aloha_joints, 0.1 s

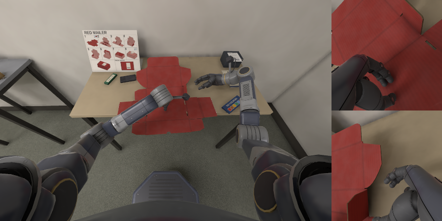R joints 29 52 -21 49 68 -82 17, 632 -200 828, -20 85 -48, 94 2 -35, 70, tips 15 5 125, 24 89 125, 6 90 125, -10 40 66, -21 39 59. L joints 11 46 -65 92 13 -92 59, 507 2 778, -3 -1 -100, -100 -4 3, 20, tips 15 -30 124, 24 -64 126, 7 -65 125, -10 -40 66, -21 -39 59. Torso joints 468. Base. Head 0 55. Camera 102 -1 1319, 57 0 -82, 0 -100 0
[0.193, 0.811, -1.139, 1.608, 0.220, -1.605, 1.033, 0.20, 0.015, -0.030, 0.124, 0.024, -0.064, 0.126, 0.007, -0.065, 0.125, -0.010, -0.040, 0.066, -0.021, -0.039, 0.059, 0.505, 0.915, -0.371, 0.850, 1.184, -1.424, 0.291, 0.73, 0.015, 0.005, 0.125, 0.024, 0.089, 0.125, 0.006, 0.090, 0.125, -0.010, 0.040, 0.066, -0.021, 0.039, 0.059, 0.468, 0.000, 0.000, 0.000, -0.002, 0.961]

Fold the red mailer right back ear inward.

[0.194, 0.798, -1.147, 1.587, 0.229, -1.591, 1.027, 0.28, 0.015, -0.029, 0.124, 0.026, -0.076, 0.127, 0.007, -0.067, 0.127, -0.010, -0.040, 0.066, -0.021, -0.039, 0.059, 0.414, 1.058, -0.348, 0.562, 1.205, -1.398, 0.323, 0.73, 0.015, 0.004, 0.125, 0.024, 0.089, 0.125, 0.006, 0.090, 0.125, -0.010, 0.040, 0.065, -0.021, 0.039, 0.059, 0.467, 0.000, 0.000, 0.000, -0.002, 0.961]
